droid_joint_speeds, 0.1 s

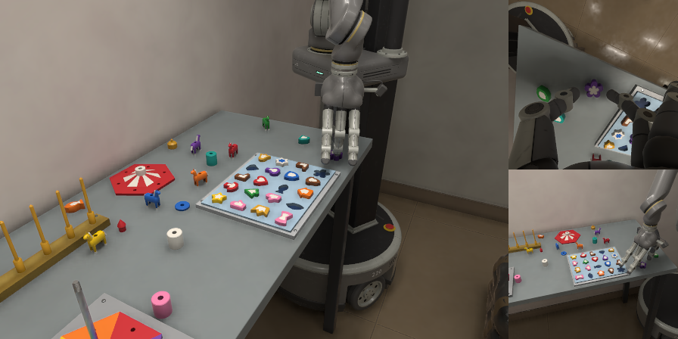R joints -40 22 17 127 -22 37 5, 294 344 847, 0 0 -100, 62 79 0, 48, tips 0 -36 176, 30 124 157, 0 35 178, -30 121 160. Torso joints 705. Base. Camera 910 1042 1278, -41 -77 -49, -88 48 -2

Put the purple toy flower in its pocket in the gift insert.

[-0.05, 0.13, -0.06, 0.01, -0.04, -0.15, 0.11, 0.74, 0.000, 0.023, 0.000, 0.000, 0.000, 0.000, 0.000, -0.025, 0.000, 0.000, 0.000, 0.000, 0.000, 0.000, 0.000, 0.00]
